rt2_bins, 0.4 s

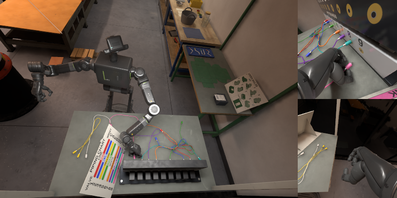R 372 -371 1163, 6 35 -93, 99 -17 0, 14, tips 18 26 106, 17 68 108, 6 44 74, -10 40 66, -22 40 59. L 598 310 856, 35 -2 -94, -5 -100 0, 17, tips 17 -24 106, 17 -70 108, 6 -43 74, -10 -40 66, -22 -39 60. Base. Camera 846 277 2057, -58 5 -81, -12 98 15

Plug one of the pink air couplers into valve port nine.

0 128 128 128 128 128 128 216 128 128 128 128 128 128 128 128 128 128 128 128 128 128 128 129 128 123 128 128 128 209 128 128 128 128 128 128 128 128 128 128 128 128 128 128 128 128 128 128
